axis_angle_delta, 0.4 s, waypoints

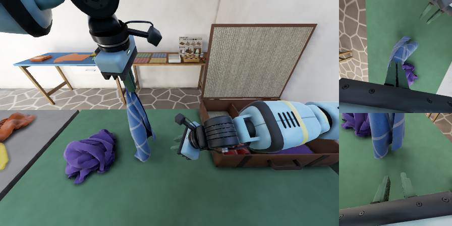R 423 -25 988, 36 48 -80, 91 -36 20, 27. L 476 114 1211, 28 0 -96, -96 10 -28, 2. Base. Head 0 41. Camera 169 0 1376, 75 0 -66, 0 -100 0

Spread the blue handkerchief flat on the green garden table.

right position: 0.7 1.4 -0.4; rotation: 0.63 0.21 -0.75 17.0; gripper: 2.4
left position: 0.0 -0.1 0.1; rotation: -0.26 -0.04 0.97 12.1; gripper: 0.4
base: 0.0 0.0 0.0
head: 0.0 0.1
